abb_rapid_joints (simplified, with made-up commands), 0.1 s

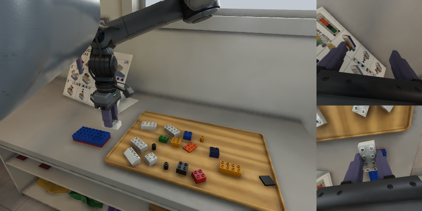R joints 80 24 -108 104 -71 -14 101, 390 -90 96, 0 0 -100, -93 36 0, 30. L joints 43 -10 -3 66 -16 -110 24, 632 114 210, 0 0 -100, 0 100 0, 94. Torso joints 684. Base. Camera -158 -197 451, 87 -10 -47, -11 -99 2
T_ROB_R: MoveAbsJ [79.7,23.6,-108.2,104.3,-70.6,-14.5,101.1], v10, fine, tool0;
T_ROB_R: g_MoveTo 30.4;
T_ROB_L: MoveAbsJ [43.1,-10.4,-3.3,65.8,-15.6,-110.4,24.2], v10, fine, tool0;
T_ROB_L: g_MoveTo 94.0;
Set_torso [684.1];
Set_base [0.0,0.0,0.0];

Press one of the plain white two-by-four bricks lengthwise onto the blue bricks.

T_ROB_R: MoveAbsJ [79.9,16.8,-107.5,97.5,-71.0,-12.5,102.6], v300, fine, tool0;
T_ROB_R: g_MoveTo 17.4;
T_ROB_L: MoveAbsJ [43.2,-10.5,-3.2,65.9,-15.6,-110.5,24.2], v10, fine, tool0;
Set_torso [683.0];
Set_base [0.0,-0.1,0.0];
